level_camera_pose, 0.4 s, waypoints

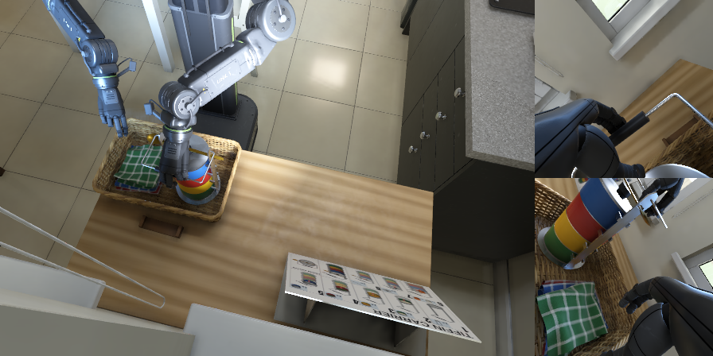R -387 897 577, -16 97 -15, 36 -9 -93, 56, tips 12 5 104, 20 73 105, 5 74 105, -8 34 55, -18 33 50. L -196 818 387, 0 100 0, 22 0 98, 38, tips 13 -14 104, 20 -65 106, 5 -64 106, -8 -34 55, -18 -33 50. Base. Camera 1069, 4 91 42, 100 -4 0
R403724394484597485536491407056t500500500i500500500m500500500r500500500l500500500 L451704347500600500522500598038t500500500i500500500m500500500r500500500l500500500 B500500500

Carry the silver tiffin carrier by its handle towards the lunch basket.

R403718397484597485536491407056r500500499 L451694346500600500522500598038t500501500m500499500
